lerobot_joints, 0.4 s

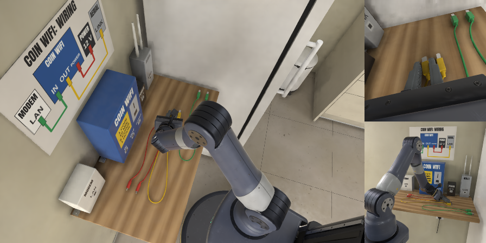R joints 3 50 98 87 -51 140, 547 -199 21, 33 -80 -51, -92 -40 3, 18. Torso joints 524. Camera 232 288 988, 23 -43 -87, -84 -53 4
{"j1.pos": 3.0, "j2.pos": 50.1, "j3.pos": 97.8, "j4.pos": 86.7, "j5.pos": -51.1, "j6.pos": 140.1, "grip.pos": 16, "t1.pos": 523.7}

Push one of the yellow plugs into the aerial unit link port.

{"j1.pos": 3.4, "j2.pos": 50.0, "j3.pos": 98.2, "j4.pos": 85.3, "j5.pos": -50.6, "j6.pos": 142.4, "grip.pos": 11, "t1.pos": 523.8}
